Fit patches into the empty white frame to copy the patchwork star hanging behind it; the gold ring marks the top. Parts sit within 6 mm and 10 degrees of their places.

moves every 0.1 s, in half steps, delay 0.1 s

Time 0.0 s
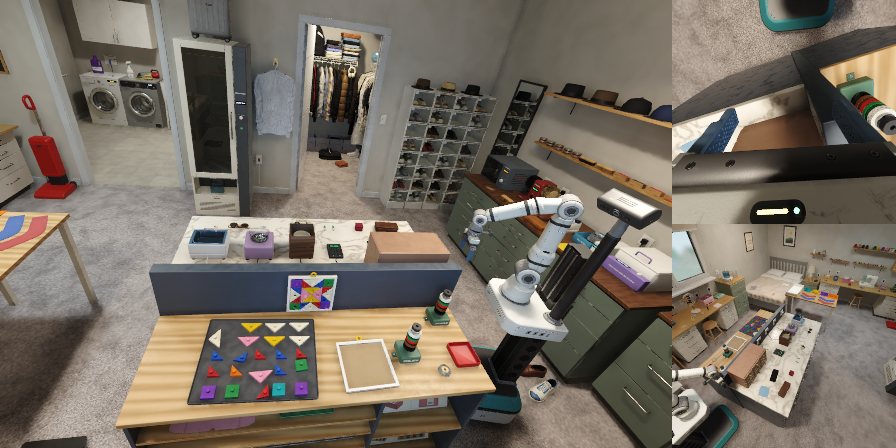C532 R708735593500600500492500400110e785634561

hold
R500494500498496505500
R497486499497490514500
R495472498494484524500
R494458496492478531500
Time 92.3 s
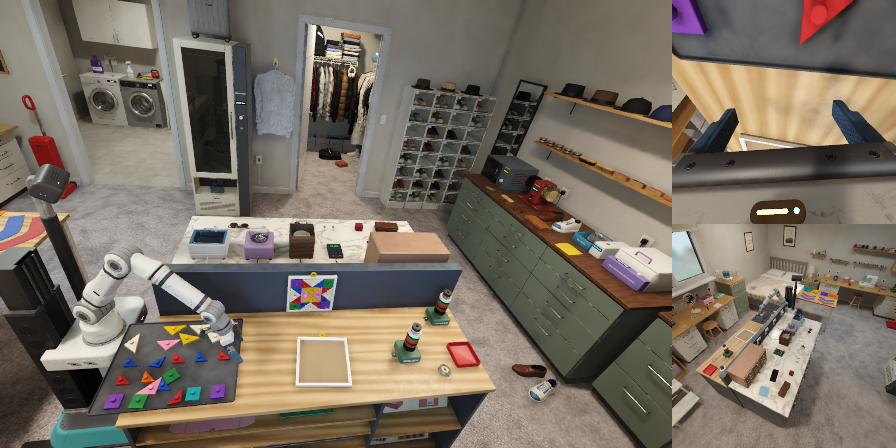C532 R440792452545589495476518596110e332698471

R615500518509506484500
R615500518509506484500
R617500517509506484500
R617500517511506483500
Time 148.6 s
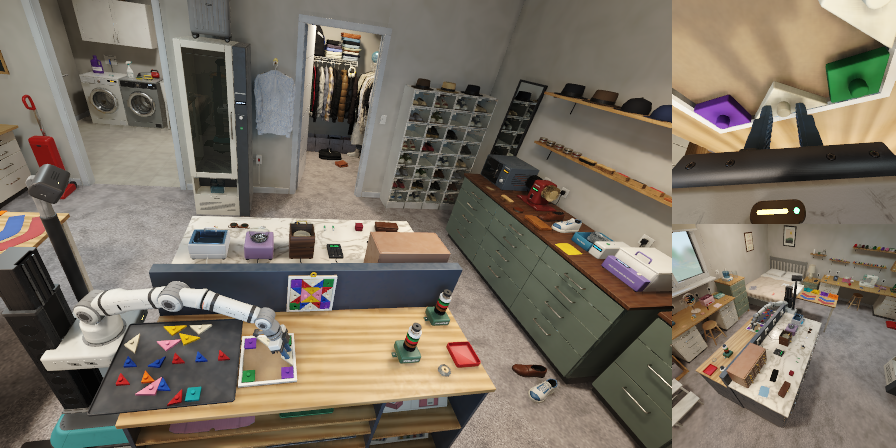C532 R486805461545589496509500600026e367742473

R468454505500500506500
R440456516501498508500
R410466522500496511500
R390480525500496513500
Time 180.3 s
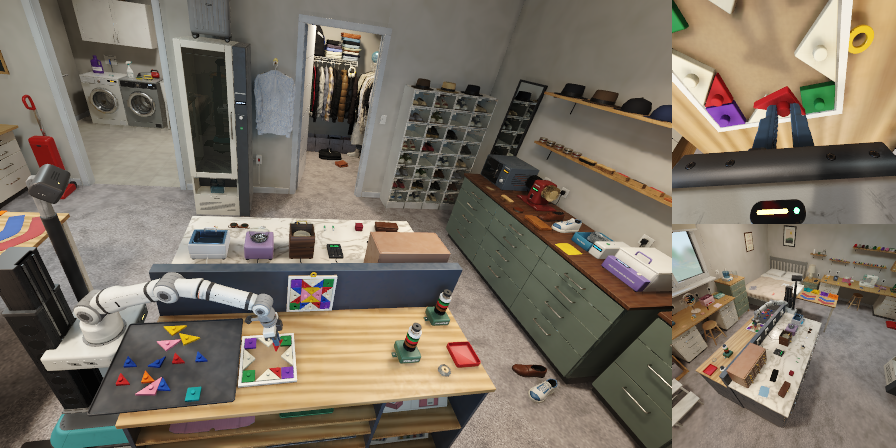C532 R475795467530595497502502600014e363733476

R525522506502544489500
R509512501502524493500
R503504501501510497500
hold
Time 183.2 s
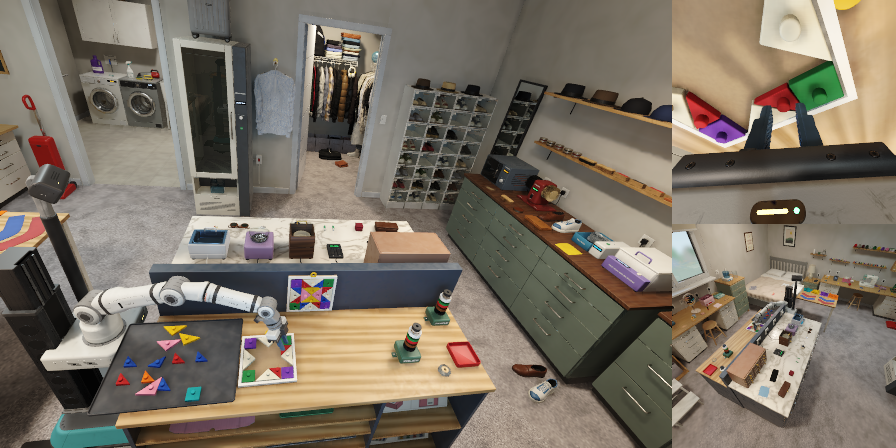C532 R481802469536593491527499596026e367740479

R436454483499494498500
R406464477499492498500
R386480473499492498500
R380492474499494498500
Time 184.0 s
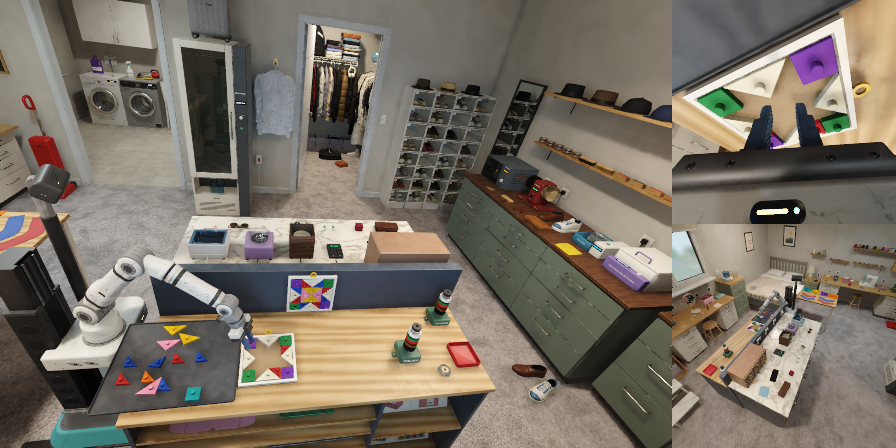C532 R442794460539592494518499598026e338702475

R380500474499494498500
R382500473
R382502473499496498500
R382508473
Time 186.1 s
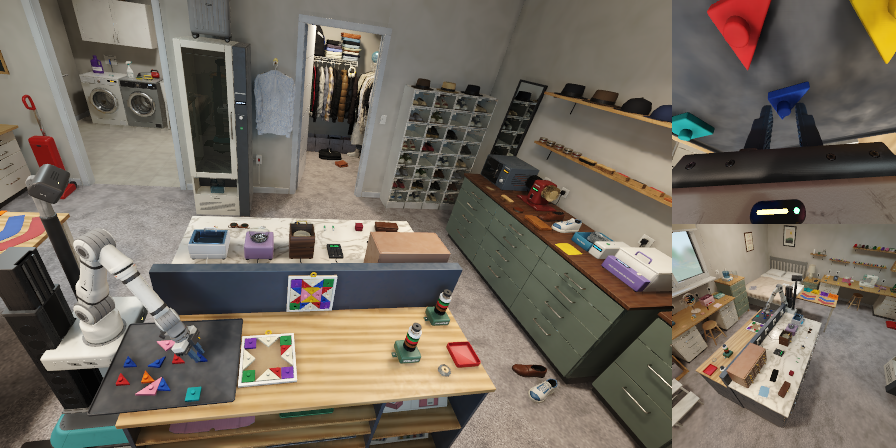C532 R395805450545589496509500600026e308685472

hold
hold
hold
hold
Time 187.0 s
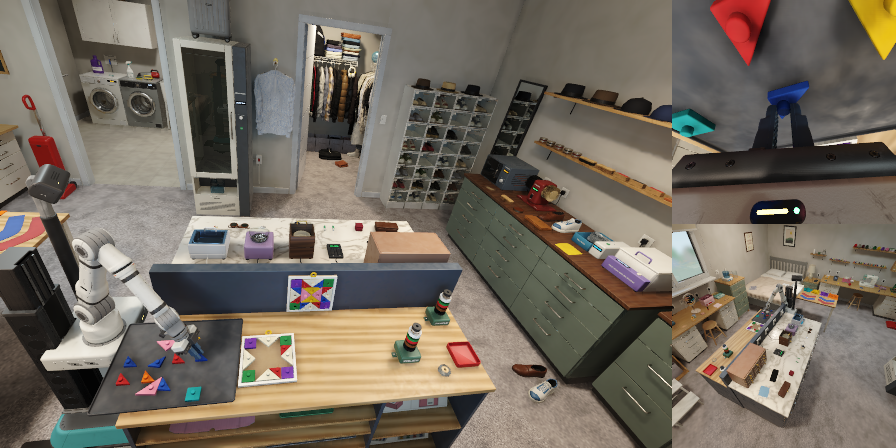C532 R395803450545589496509500600014e306684472

R543448501
R575458502498500501500
R599474502
R610488503498498501500
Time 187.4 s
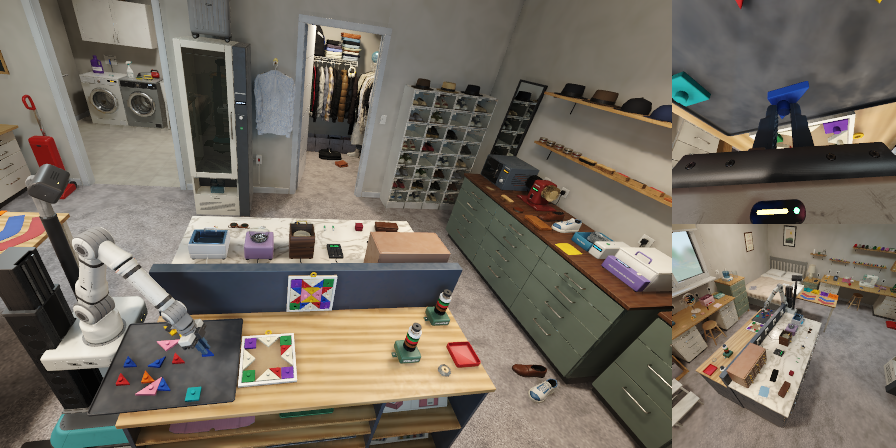C532 R405793450545589495509500600014e306684473

R610494503500498500500
R610498503
R610498503
R610500503
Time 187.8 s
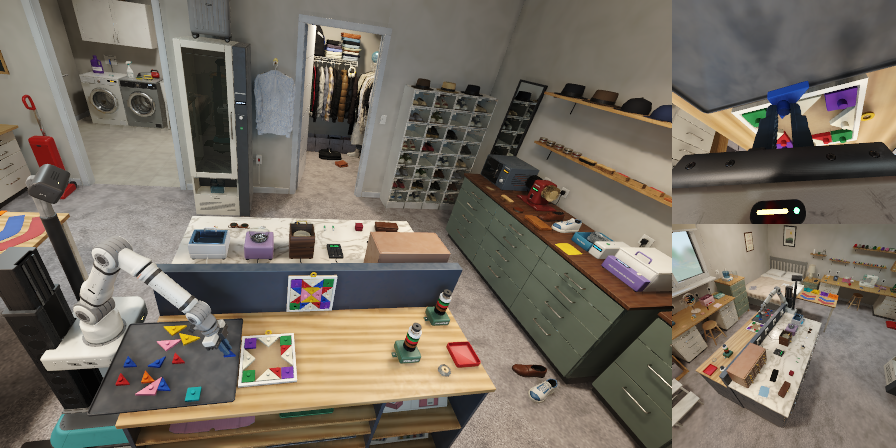C532 R428792450544590496508501600014e321691471

R610500503497500499500
R610500503
R610498503
R610498503
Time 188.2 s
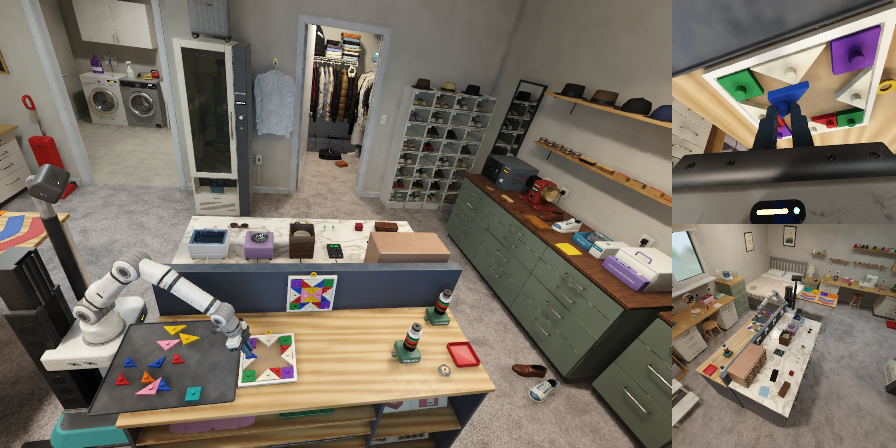C532 R450792450544590495508502600014e338702470

R610502503
R610504503
R601508502
R586512503499502498500
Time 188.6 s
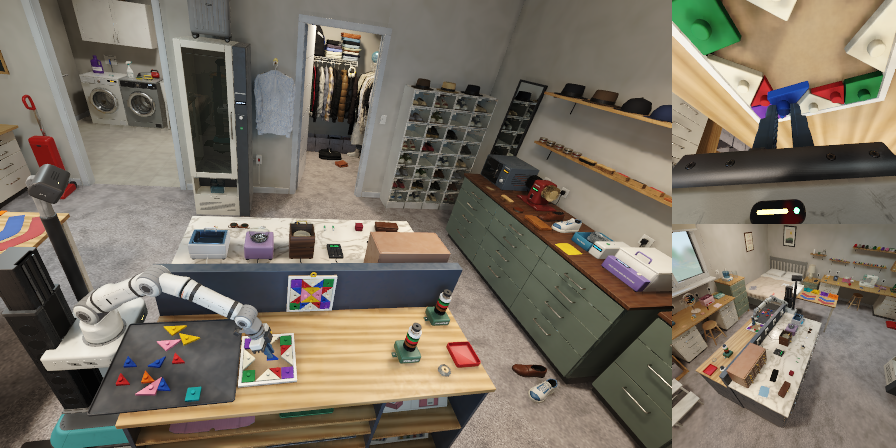C532 R472793451544590495508502600014e354719469

R562518501497502499500
R539520501497502499500
R519516499
hold
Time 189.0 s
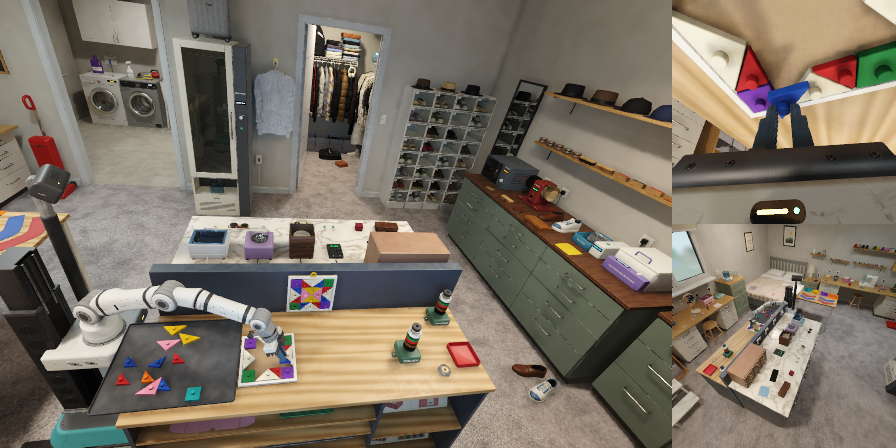C532 R483797451544590493510503600014e365737469

hold
R500498500
hold
R500502500
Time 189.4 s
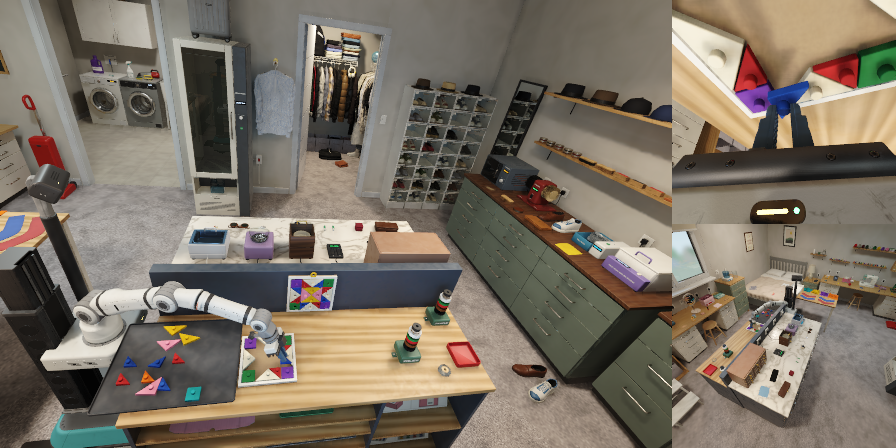C532 R483798451544589493510503599014e366739469

R501508502504500499500
R503516501508500497500
R503522501
R502522499
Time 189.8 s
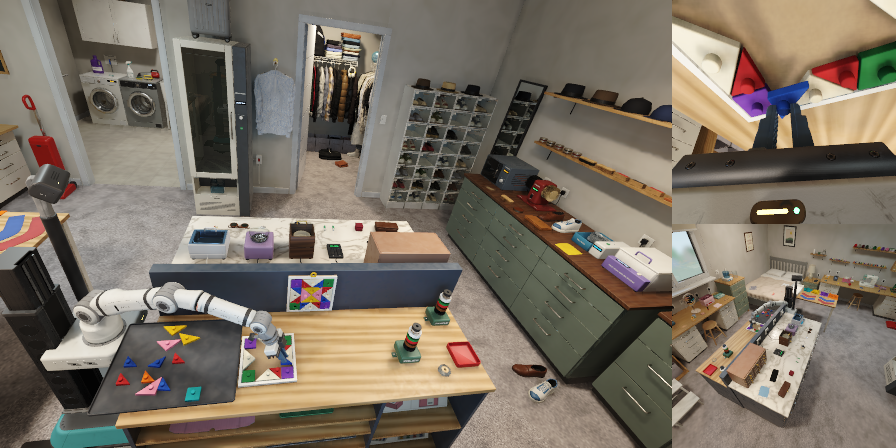C532 R484800451545589496510500600014e366739469

R503520501
R504516499
R504512499
R502508499
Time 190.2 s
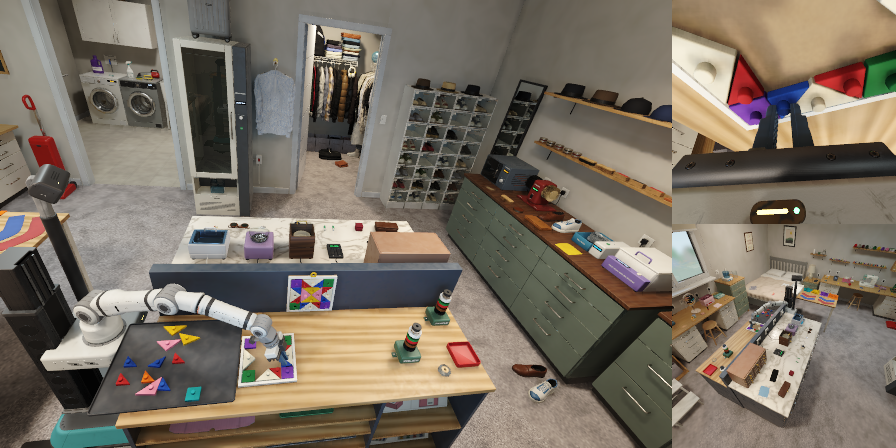C532 R484804451545589496510499600014e366741468

hold
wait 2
R500502500500500500512
hold
hold
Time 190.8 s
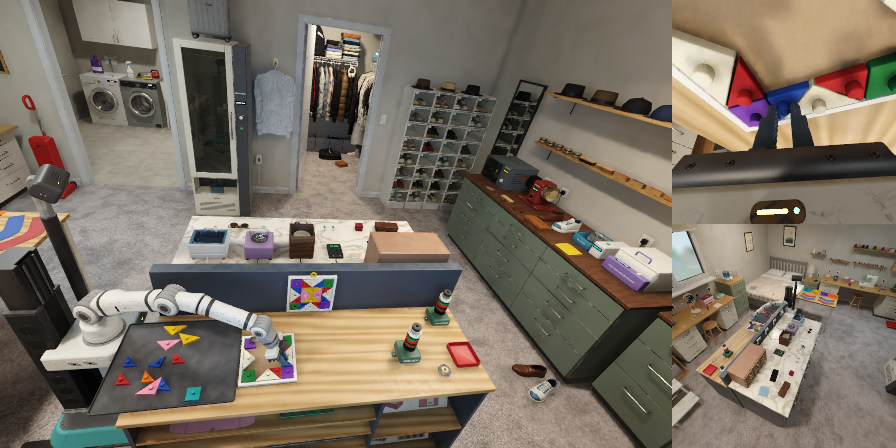C532 R485805451545589496510500600014e367742468

hold
R500494500
R499484498
R495470498
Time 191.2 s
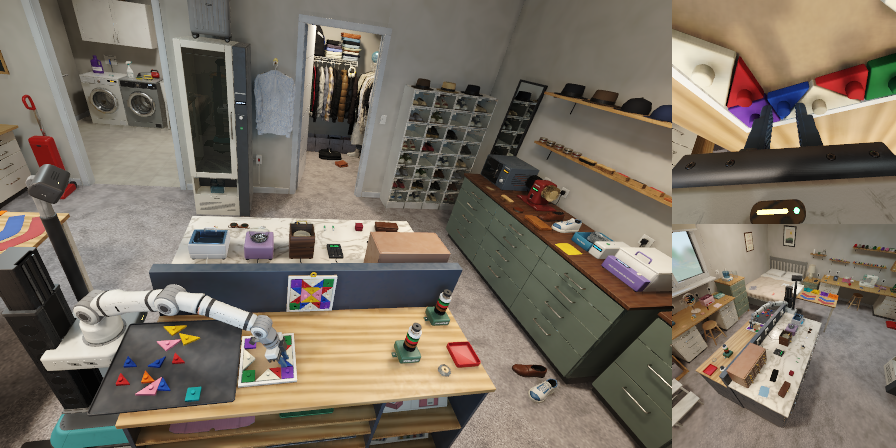C532 R485805451545589496510500600026e367742468

R478458497499502504500
R456454497500502506500
R427462497501502508500
R402472495502502510500
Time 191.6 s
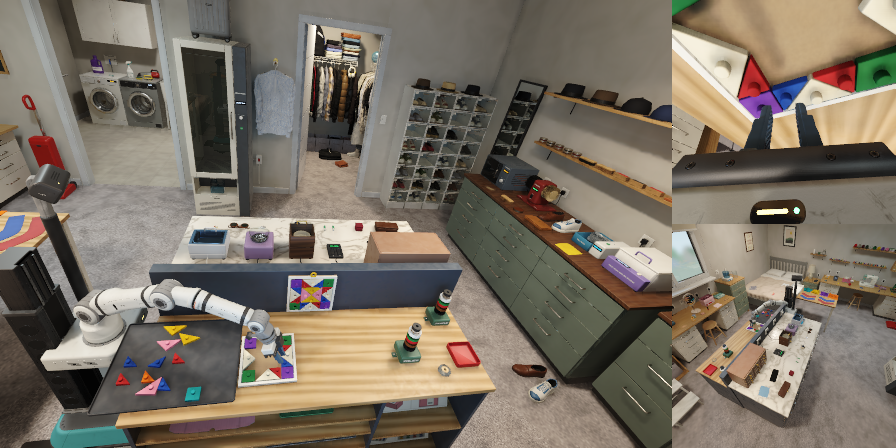C532 R479797450543590496511500599026e364735468

R389484494500502513500
R387494494500502513500
R387498494501504515500
R387498494501504515500
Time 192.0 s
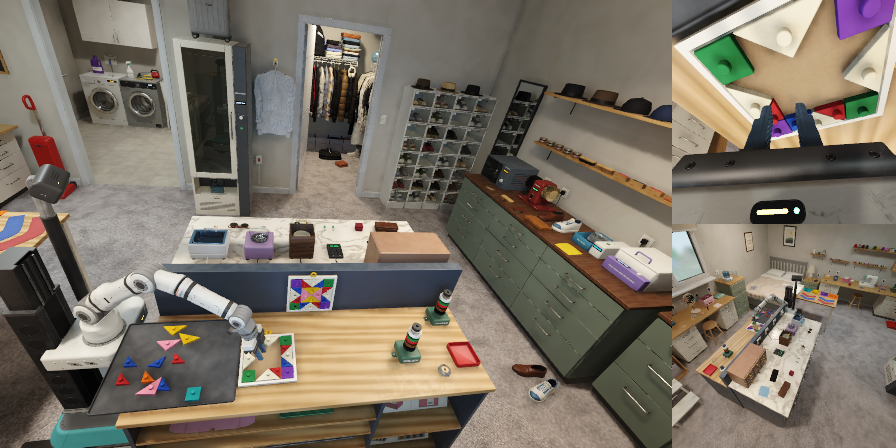C532 R457794450536593496512500599026e350714469

R389500494501504515500
R389500494502504512500
R389500494502504512500
R387500494500504513500
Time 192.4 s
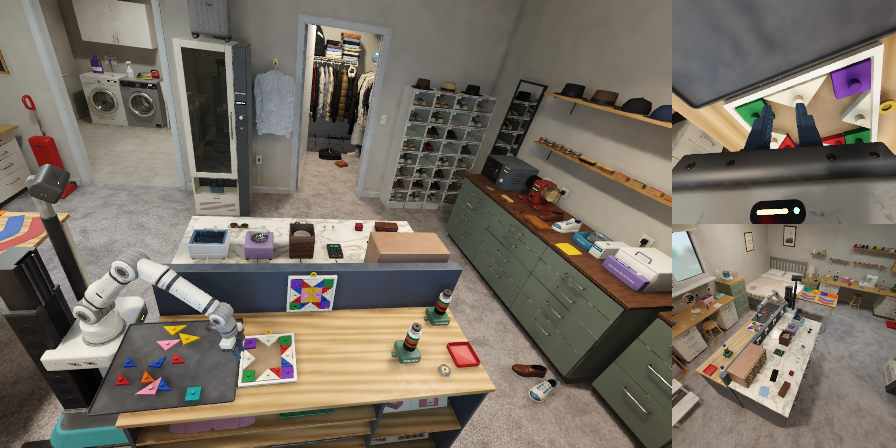C532 R435794449528596496515500599026e337701469

R389500494501504515500
R389500494503504514500
R389500494503506514500
R389500494502506512500
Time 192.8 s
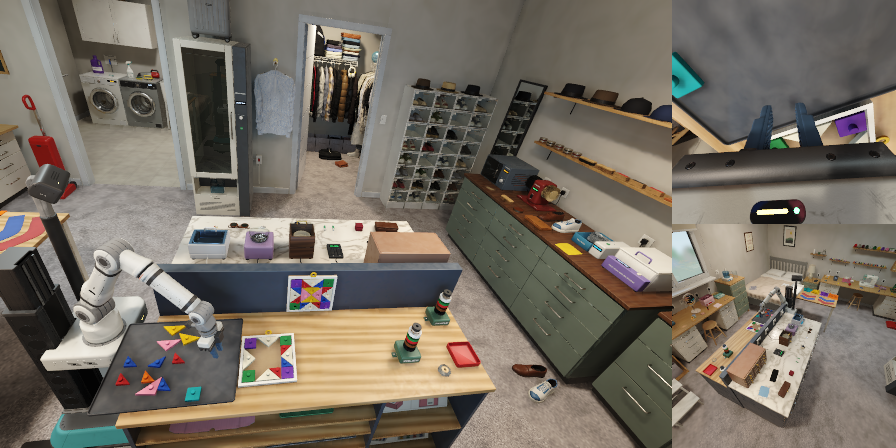C532 R412794448520598497518500598026e323692470

R390500495500506513500
R389500494502506512500
R389506494503508514500
R394512494503508514500
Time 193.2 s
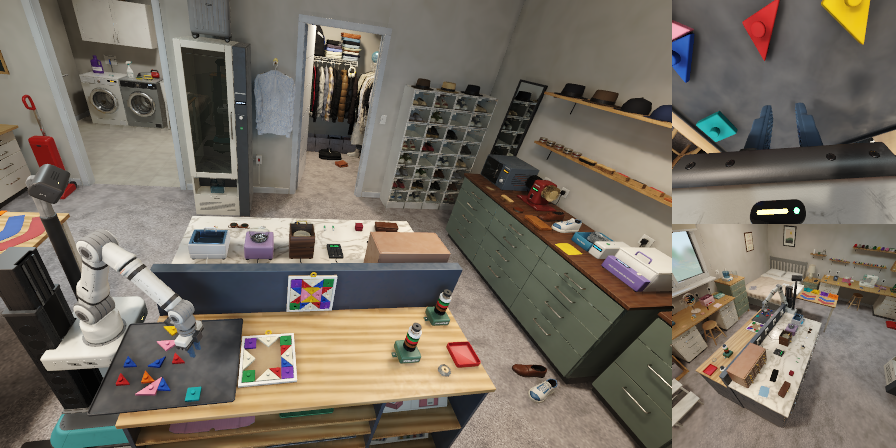C532 R390794447512599497522500597026e310685472

R411524494503508514500
R433530497502506512500
R459534498502504510500
R480528499501502508500
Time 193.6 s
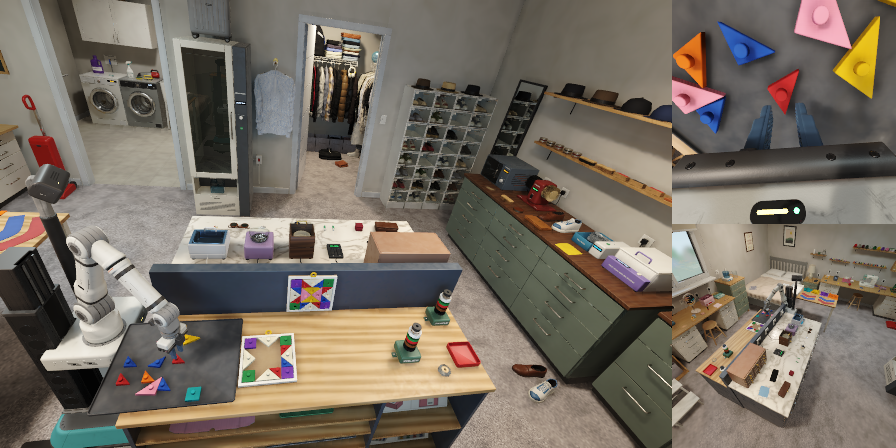C532 R373799446503600499527500596026e302683472

R494518500502500506500
hold
R500500500
hold
hold
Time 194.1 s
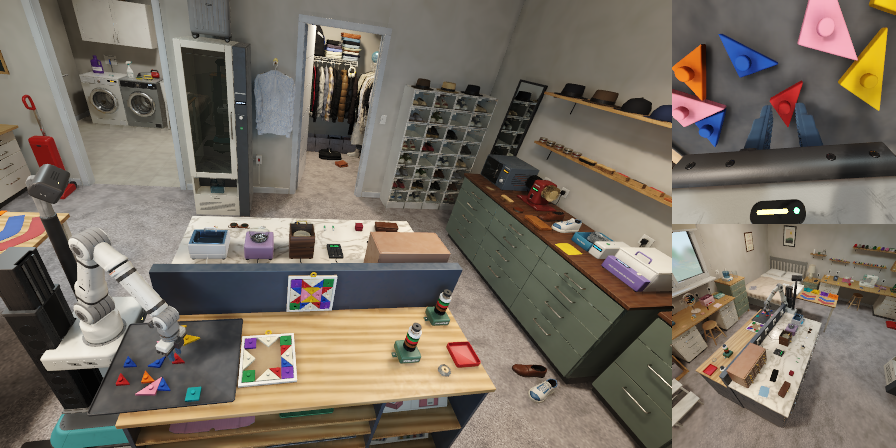C532 R371802446500600500527500596026e304684471

R503514501
R503526501499500498500
R503524501
hold
hold
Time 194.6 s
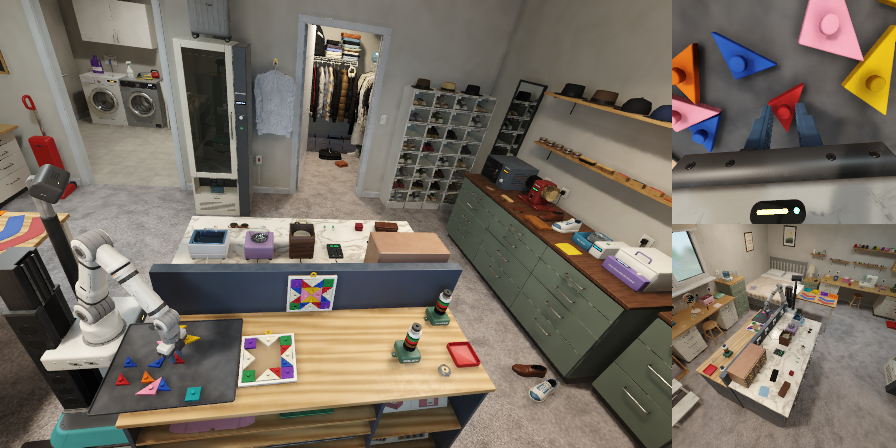C532 R372806446501600500527500596026e306684471

hold
R500500500502498499474
hold
R499500498500500500500
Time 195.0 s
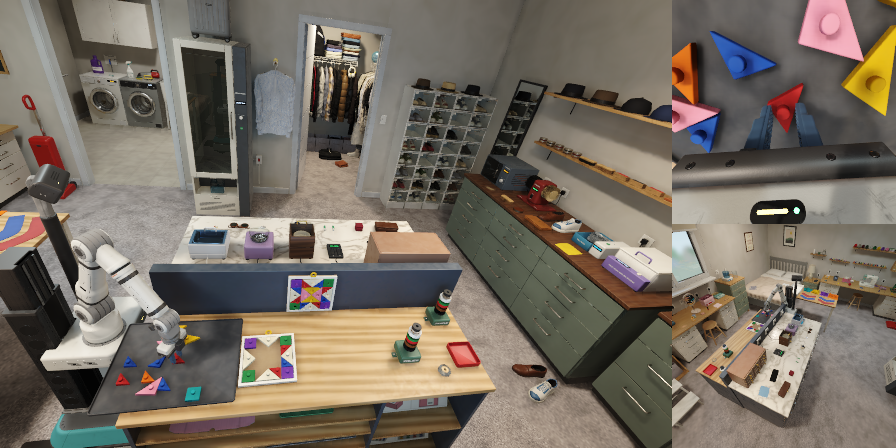C532 R372806447501600500527499596023e306684471

hold
hold
hold
R500492500
R498478501498502501500
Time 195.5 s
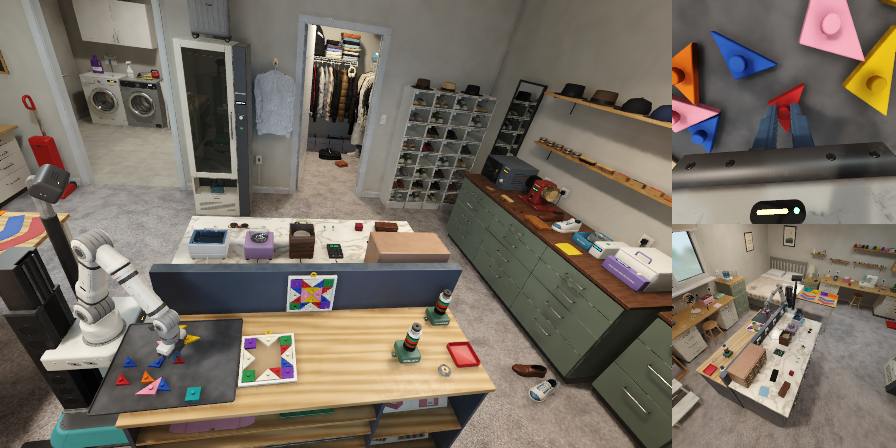C532 R372806446501600500527500596014e306684471

R505460502
R520448508
R548448514501498502500
R582460526501496502500
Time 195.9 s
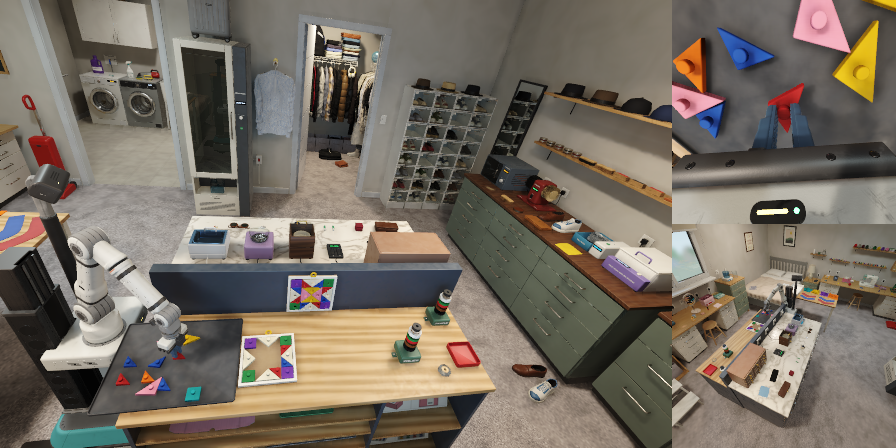C532 R374798447501600499528501596014e303683472

R605476532500494500500
R613490535500494500500
R611496536
R614500537502496499500
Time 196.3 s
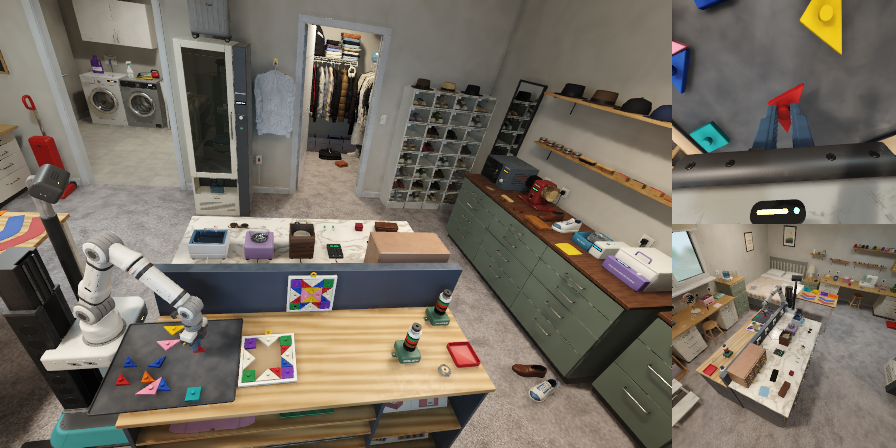C532 R395793454500600499524501597014e314687473

R614500537
R614500537
R614500537499500498500
R614500537
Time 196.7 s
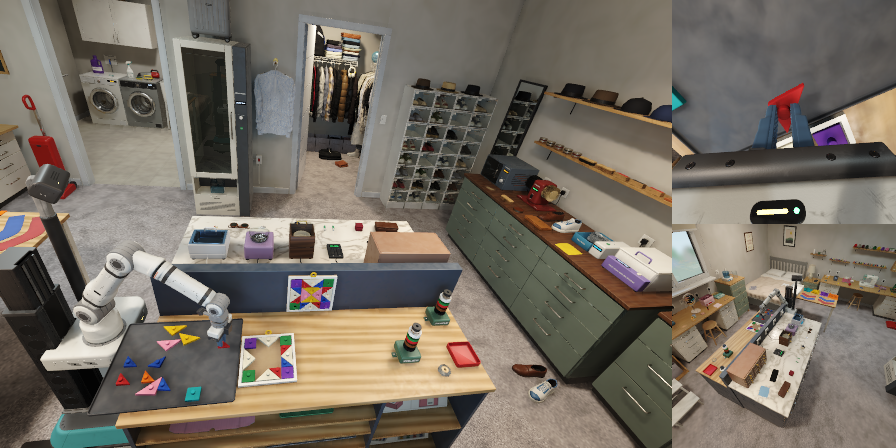C532 R418793461500600500523500597014e331696474

R613502535
R613504535
R603510533500502500500
R589514527500504500500
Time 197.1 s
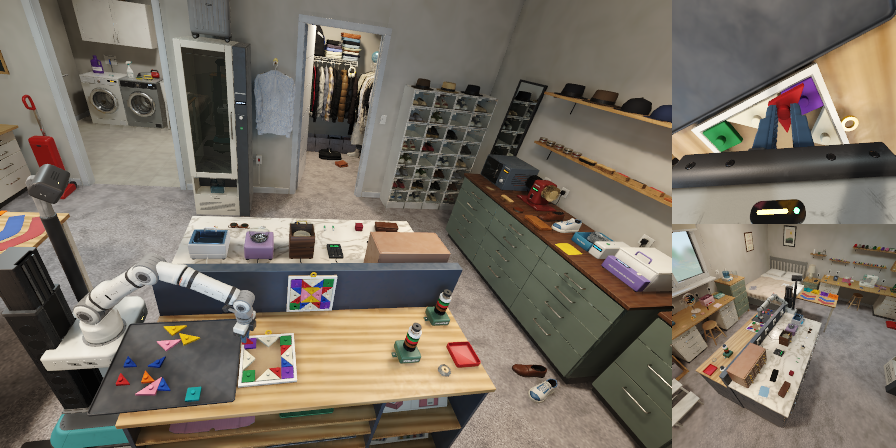C532 R441794468500600499523501597014e348711476

R564520519499506498500
R541522513499506498500
R520518508
hold
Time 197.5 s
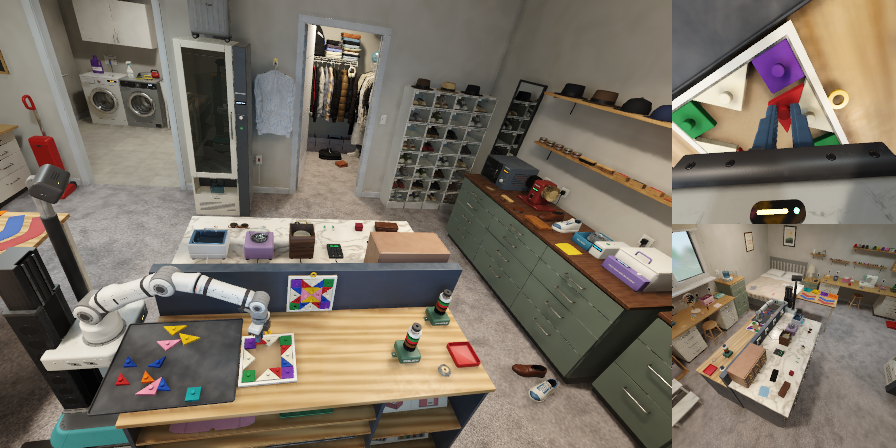C532 R453798471499600499526501596014e360727478

hold
hold
R499500498
hold
R499500498
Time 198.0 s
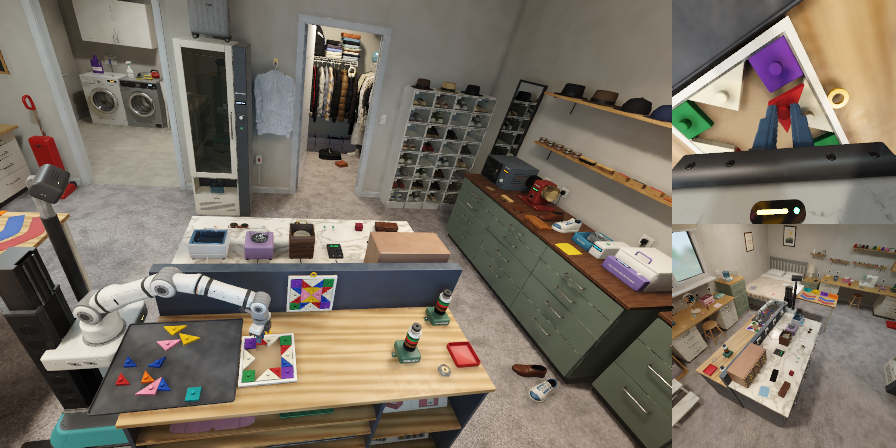C532 R453799472500600499526501596014e361728478

R499500498
hold
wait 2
R499508503501500497500
R499516504
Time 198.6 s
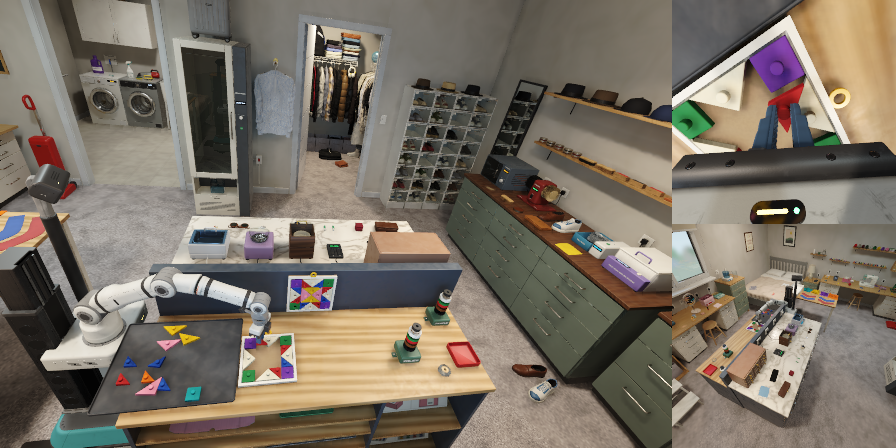C532 R453799471500600499526501596014e361728478

R501522504501500497500
R501522502
R499520503
R497516503
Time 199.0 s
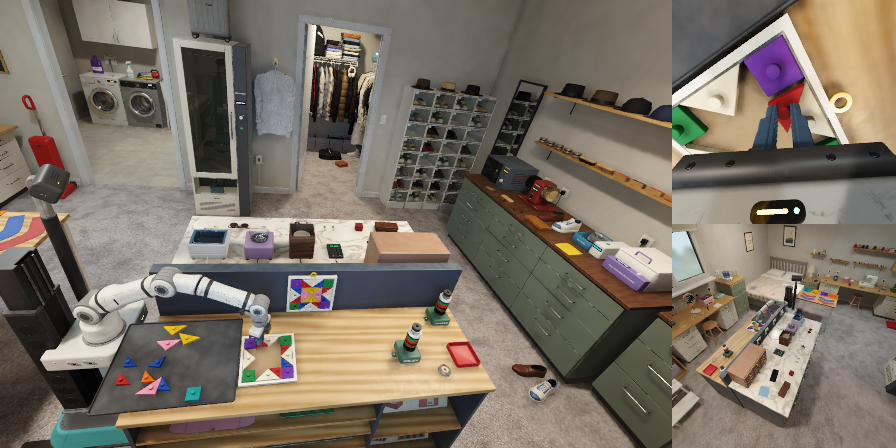C532 R453803472501600500526500596014e361728478

R498512505
R499508503
hold
hold
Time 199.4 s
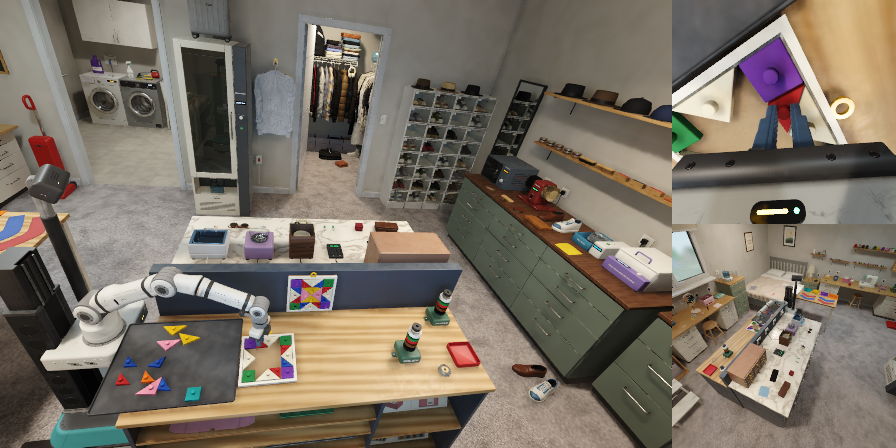C532 R453806473501600500526500596014e361728478

R498500501500500500512
hold
hold
R500500500
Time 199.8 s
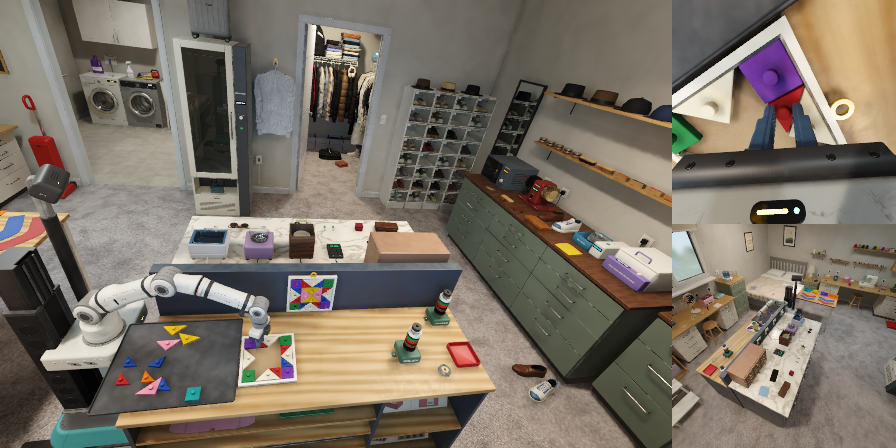C532 R453806473501600500527500596024e361728478

R499498498
R501486496
R498472494
R484456491
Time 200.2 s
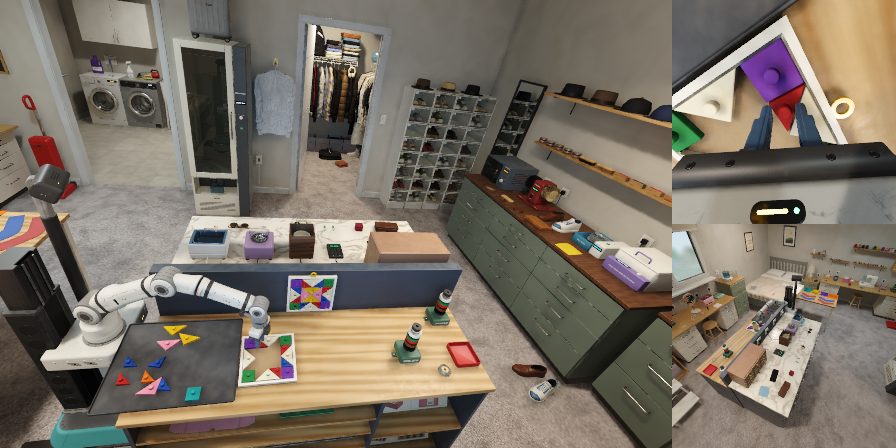C532 R453804472501600500526500596026e361728478

R465450487499502498500
R434456477499502496500
R411468471499504496500
R396482466499504496500
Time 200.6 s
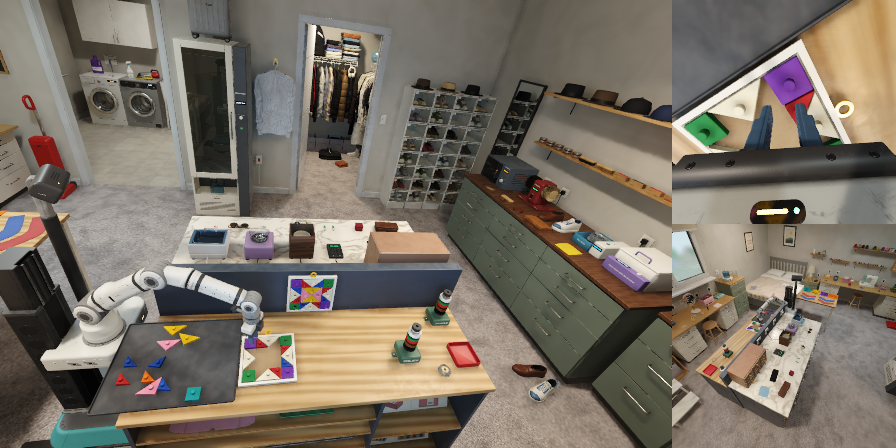C532 R444796469503600499527500596026e354717477

R393490463498504494500
R393498463498504494500
R391498463499506496500
R393500464499508496500
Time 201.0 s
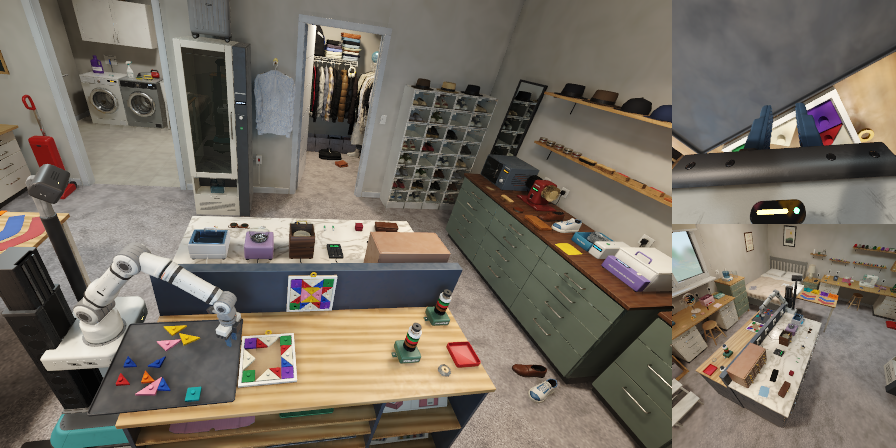C532 R422794462507600498531500595026e335699475

R393500464499508496500
R393500464499508496500
R393500463499508496500
R393500464499510496500
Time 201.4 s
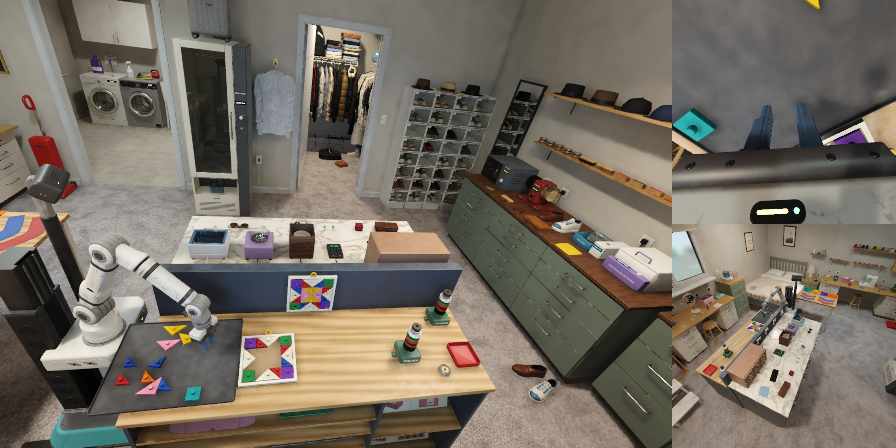C532 R400794455510599497536499593026e318689474

R393498464499512496500
R395500464497514497500
R395500464497514497500
R393506464497514497500
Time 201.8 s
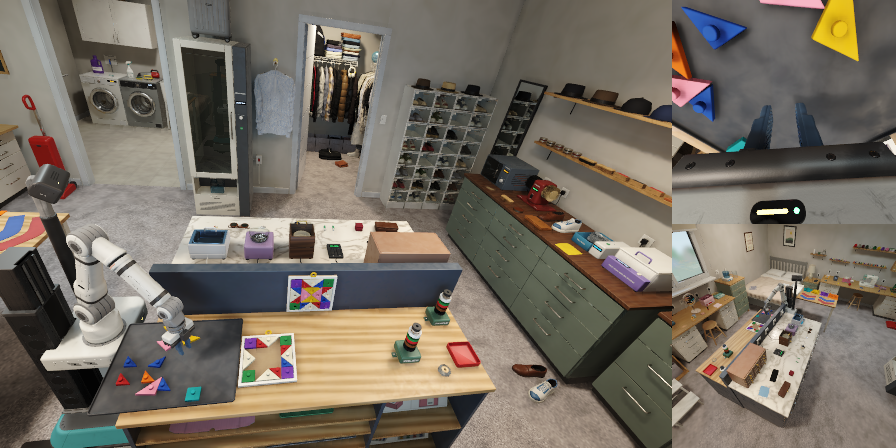C532 R379794448513599494544499590026e301682474

R398510465497516497500
R412522470497514497500
R434528477497512497500
R461532487497506497500
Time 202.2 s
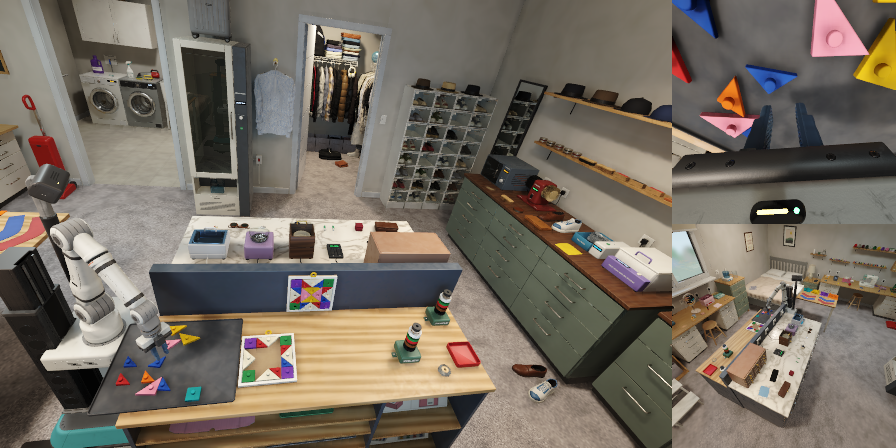C532 R359797441516598491552500585026e286679477

R481528494
R493518498
hold
hold
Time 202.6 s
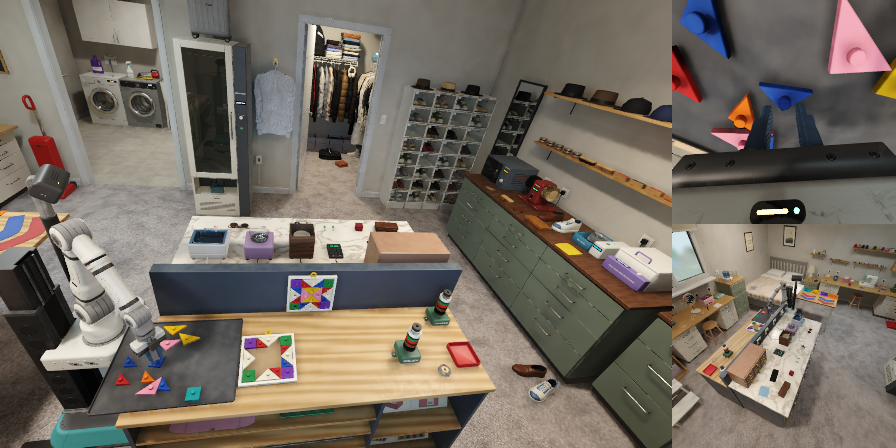C532 R355802440517598489554500584026e286679477

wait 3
R501500502
hold
hold
R500500500499502498500
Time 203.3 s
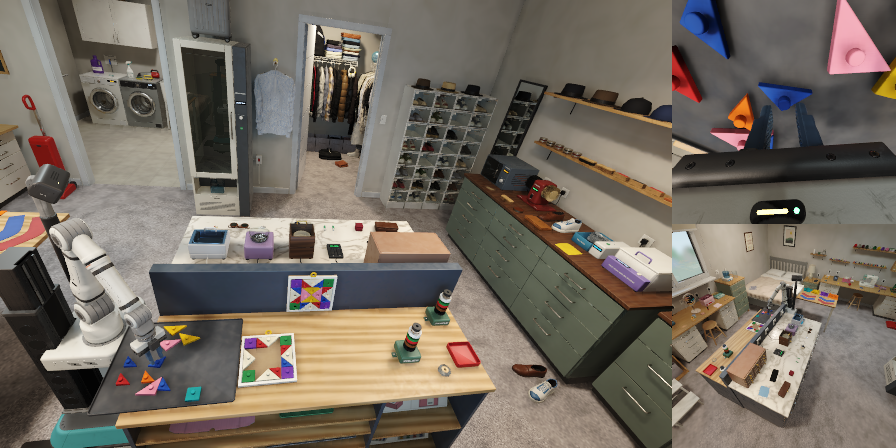C532 R356802440517598489554500584026e286679477

hold
R500502500
R500514500
R502526499499498498500
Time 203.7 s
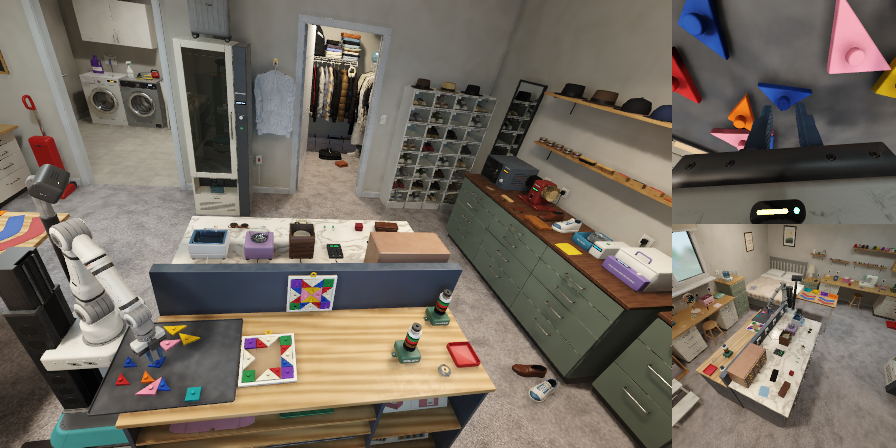C532 R356802440517598489555500584026e286679477

R503522501
R500508500499500498500
hold
hold
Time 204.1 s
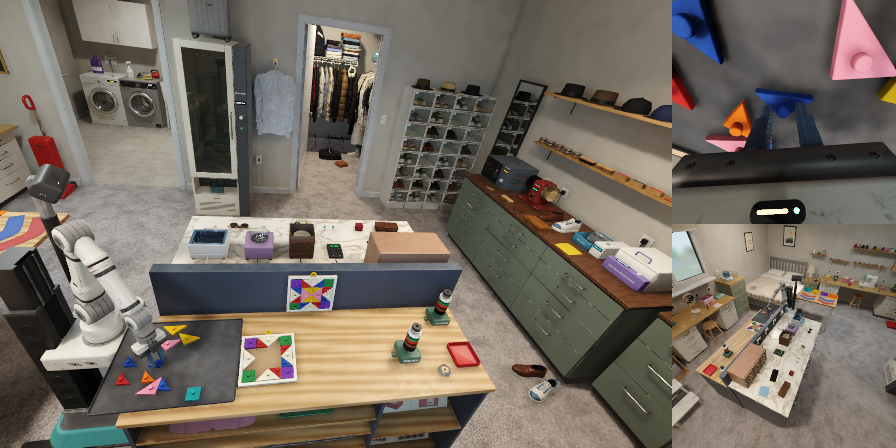C532 R356806440518598489554500584026e288680475

hold
R500500500500500500474
hold
hold
hold
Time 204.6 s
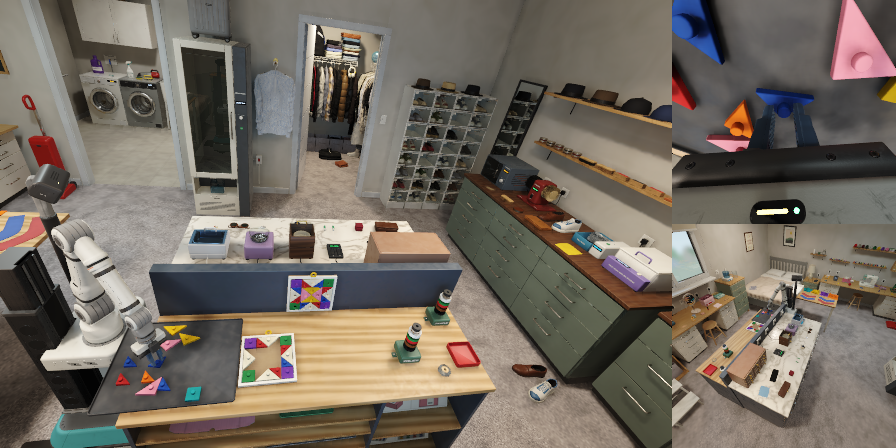C532 R356805440518598488554500584017e288680475

hold
hold
R500492500
R499478498
R507460502
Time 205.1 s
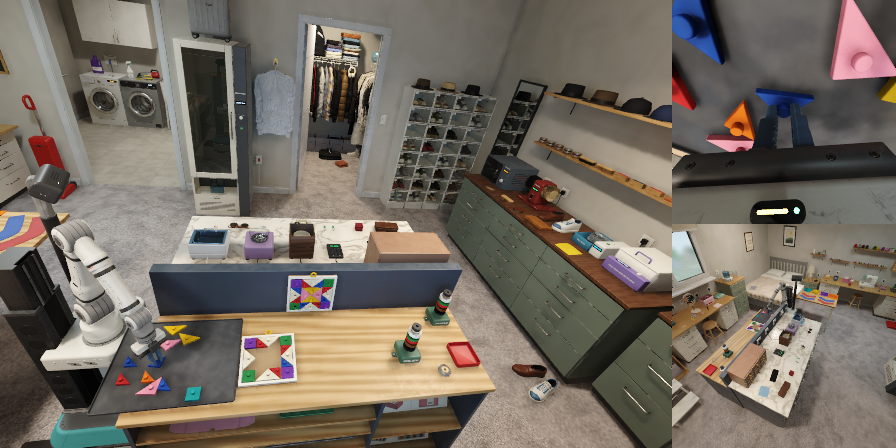C532 R356805440518598488554500584014e288680476

R519446506501498502500
R548448514501494502500
R581460524500488500500
R603478531500486500500
